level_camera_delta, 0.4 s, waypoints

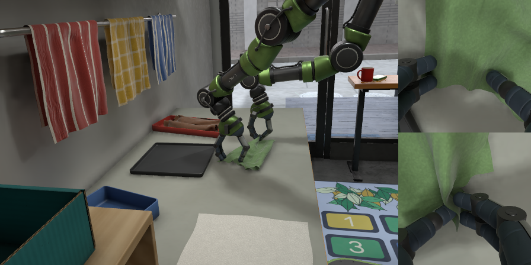R 200 491 1319, -19 98 10, -87 -21 45, 0, tips 0 -17 144, 12 -3 145, -12 0 145. L 86 498 1136, 0 100 0, 88 -1 -47, 51, tips 0 32 146, 12 -37 146, -12 -37 146. Base. Camera 515, -2 33 94, 100 6 0

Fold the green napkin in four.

R500500500t500510496i500493496m500494497 L505504496499500499491t500491500i500500501m500500501 B500500500
